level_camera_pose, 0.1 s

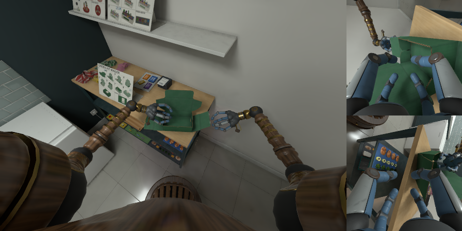R 339 807 487, -80 60 4, -38 -56 73, 60, tips 0 -40 179, 39 0 179, 0 40 179, -40 0 179. L -34 740 512, 93 36 -6, -31 69 -65, 59, tips 0 39 179, 39 0 179, 0 -40 179, -40 1 179. Base. Head 5 55. Camera 858, 0 82 57, 100 0 0
R585702372420560504462444573060t500500500i500500500m500500500r500500500 L491685378593536494469569435059t500500500i500500500m500500500r500500500 B500500500 E500500

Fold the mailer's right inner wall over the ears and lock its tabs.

R580701373419558505463442573060t500499500 L492687378594533494472571435071t500512502i501500500r499501500
